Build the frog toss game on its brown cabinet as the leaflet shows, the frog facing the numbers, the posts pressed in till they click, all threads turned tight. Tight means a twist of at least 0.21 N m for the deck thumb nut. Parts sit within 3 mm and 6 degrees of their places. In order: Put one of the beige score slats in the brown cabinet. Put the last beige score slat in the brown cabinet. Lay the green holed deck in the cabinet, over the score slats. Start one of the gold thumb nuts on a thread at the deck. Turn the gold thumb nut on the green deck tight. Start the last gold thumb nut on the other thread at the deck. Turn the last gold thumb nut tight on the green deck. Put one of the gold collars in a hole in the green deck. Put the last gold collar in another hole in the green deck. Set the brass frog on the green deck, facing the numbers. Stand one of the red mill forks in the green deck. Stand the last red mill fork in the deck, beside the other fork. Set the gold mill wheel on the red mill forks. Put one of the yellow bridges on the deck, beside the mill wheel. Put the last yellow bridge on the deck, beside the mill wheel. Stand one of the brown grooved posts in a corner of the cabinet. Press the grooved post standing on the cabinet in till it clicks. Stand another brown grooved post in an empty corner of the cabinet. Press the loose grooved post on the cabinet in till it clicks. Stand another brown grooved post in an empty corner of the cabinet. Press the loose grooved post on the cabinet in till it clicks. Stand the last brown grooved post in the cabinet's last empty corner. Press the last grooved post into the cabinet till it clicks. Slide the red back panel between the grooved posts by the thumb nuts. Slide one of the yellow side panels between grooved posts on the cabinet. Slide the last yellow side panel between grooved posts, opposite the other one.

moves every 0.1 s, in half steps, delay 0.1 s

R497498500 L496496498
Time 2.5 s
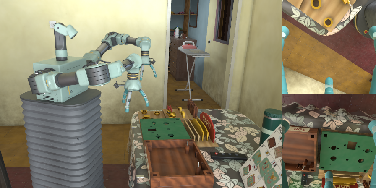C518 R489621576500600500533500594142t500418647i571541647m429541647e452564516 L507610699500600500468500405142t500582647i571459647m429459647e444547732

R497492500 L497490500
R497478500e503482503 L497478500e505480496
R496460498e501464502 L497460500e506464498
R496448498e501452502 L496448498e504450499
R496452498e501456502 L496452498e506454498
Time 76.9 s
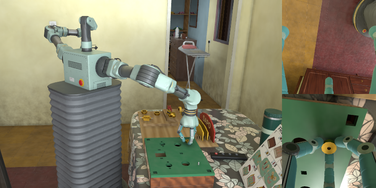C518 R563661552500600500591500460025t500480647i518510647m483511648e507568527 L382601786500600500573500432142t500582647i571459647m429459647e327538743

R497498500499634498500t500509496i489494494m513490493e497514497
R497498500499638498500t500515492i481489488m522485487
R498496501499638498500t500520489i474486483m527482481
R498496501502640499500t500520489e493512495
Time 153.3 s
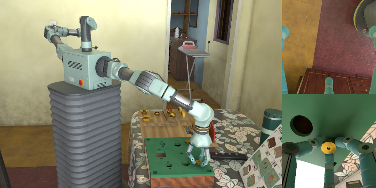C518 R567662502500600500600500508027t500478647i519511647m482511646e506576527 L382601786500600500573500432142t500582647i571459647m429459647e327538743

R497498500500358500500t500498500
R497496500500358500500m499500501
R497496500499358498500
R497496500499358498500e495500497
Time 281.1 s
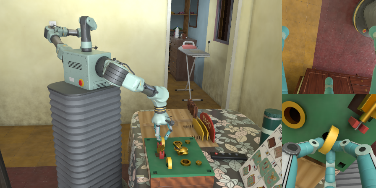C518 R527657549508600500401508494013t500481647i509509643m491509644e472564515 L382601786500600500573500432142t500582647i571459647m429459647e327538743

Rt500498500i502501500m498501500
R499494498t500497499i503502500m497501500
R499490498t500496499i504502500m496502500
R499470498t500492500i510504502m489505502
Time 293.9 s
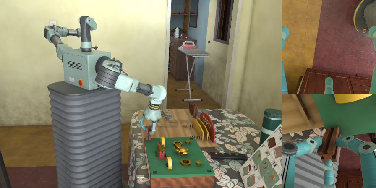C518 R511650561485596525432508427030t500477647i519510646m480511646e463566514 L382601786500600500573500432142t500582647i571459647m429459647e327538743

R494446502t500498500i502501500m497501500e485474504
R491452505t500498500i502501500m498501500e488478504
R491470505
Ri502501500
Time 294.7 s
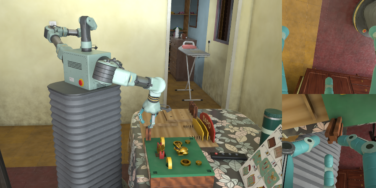C518 R510641561486596525432508427038t500473647i524513646m476513646e460562515 L382601786500600500573500432142t500582647i571459647m429459647e327538743

R499498498
hold
R498498501
hold
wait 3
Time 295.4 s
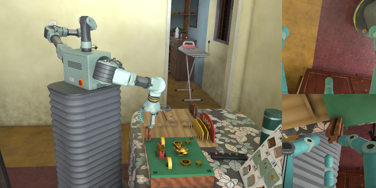C518 R510641562485596525432508427039t500473647i524514646m476513646e460562515 L382601786500600500573500432142t500582647i571459647m429459647e327538743

Rt500506499i496498500m504498500
Rt500506499
Rt500505500
Rt500504500i496498500m504498500
Rt500504500i496498500m504498500
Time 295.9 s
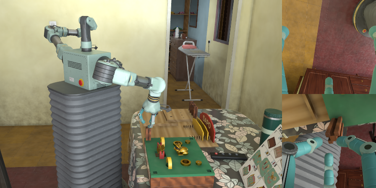C518 R510641562485596525432508427030t500478646i521512646m480511646e460562515 L382601786500600500573500432142t500582647i571459647m429459647e327538743

Rt500505500i496498500
Rt500504500i496498500m504498500
Rt500504500i496498500m504498500
Rt500504500i496497500m504498500
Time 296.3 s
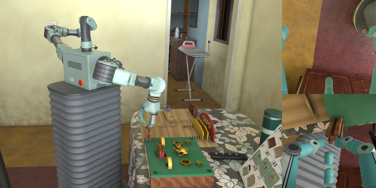C518 R510641562485596525432508427020t500484646i516510646m484509646e460562515 L382601786500600500573500432142t500582647i571459647m429459647e327538743

Rt500504500i496497500m504498500
Rt500504500i496497500m504498500
Rt500504500i496498500m504498500
Rt500504500i496498500m504498500
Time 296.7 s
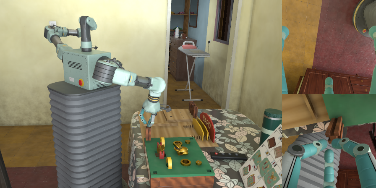C518 R510641562485596525432508427010t500488646i512507647m488507647e460562515 L382601786500600500573500432142t500582647i571459647m429459647e327538743

Rt500504500i496498500m504497500
Rt500504500i496497500m504497500
Rt500504500i495497500m504497500
R499506498t500504500i495497500m505497500
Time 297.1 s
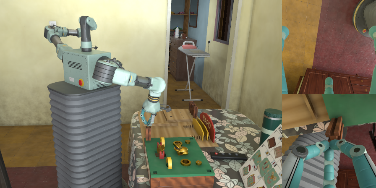C518 R510641562485596525432508427001t500492647i508505647m492505647e460562515 L382601786500600500573500432142t500582647i571459647m429459647e327538743

R500518497t500504498i494497497m506497497
R500526497t500505497i494496496m507496496
R500528497t500506497i493496496
R499524498
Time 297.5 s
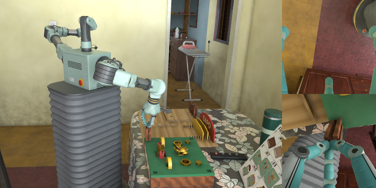C518 R510644562486596525432508427000t500493647i505503647m493504647e461563514 L382601786500600500573500432142t500582647i571459647m429459647e327538743

R499524498t500510496i490494495m512494494
R499524498t500519489i479488485m523487483
Rt500527482i470482474m532482472
R499518498
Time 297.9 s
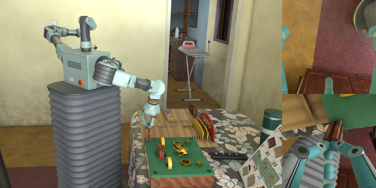C518 R510644562487596525432509428000t500494647i504504646m494503647e461563514 L381601787500600500573500432142t500582647i571459647m429459647e327538743

R497508497
R497502497
hold
Ri471482474
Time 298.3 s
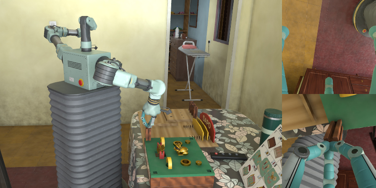C518 R510644562486596525432509427000t500495646i504504646m494503647e461563514 L382601786500600500573500432142t500582647i571459647m429459647e327538743

hold
hold
R498482501t500522486i475484478m528485477
R503464510500504503500t500505494i491494491m511494490e500492500
R523454538500512500500t500484500i512506499m490506498
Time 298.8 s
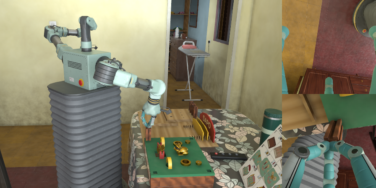C518 R510643562486596525432509428000t500495646i504504646m494503647e461563514 L382601786500600500573500432142t500582647i571459647m429459647e327538743

R545458572498524501500t500478501i519510501m482511500
R569474604499534498500t500481501
R581488622498542501500t500489501i513507502e628540512
R586498631499544498500e643550524
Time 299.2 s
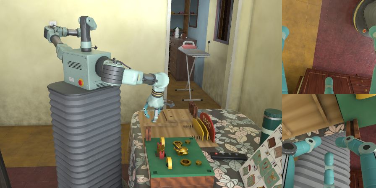C518 R519637576490596526421508440036t500473646i522513647m478513647e475565515 L382601786500600500573500432142t500582647i571459647m429459647e327538743

R586502636500546500500e655550539
R586500636499546498500e656540554
R585500634499546498500e657532571
R585502634499546498500e653528585
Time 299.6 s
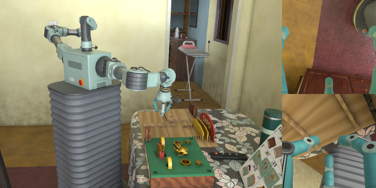C518 R532637596496596526409507459040t500472647i524514646m476514647e494571521 L382601786500600500573500432142t500582647i571459647m429459647e327538743

R585500637500546500500e646528595
R586498636500546500500
R585500634500546500500
R585500634499546498500
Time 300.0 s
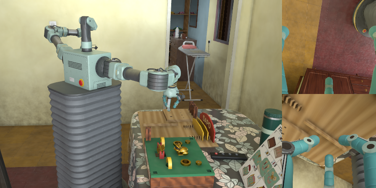C518 R549638622503597525401506487040t500472647i524514646m476514647e524576540 L382601786500600500573500432142t500582647i571459647m429459647e327538743

R586500636499546498500
R585500637499546498500e596514641
R586500636499546498500e584510646
R586500636499546498500e571506648
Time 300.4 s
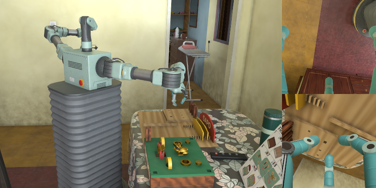C518 R561639642508597523401506510040t500472647i524514646m476514647e537579557 L382601786500600500573500432142t500582647i571459647m429459647e327539743

R585502634499546498500
R585502634500546500500
R585504634500546500500
R587510633498546501500
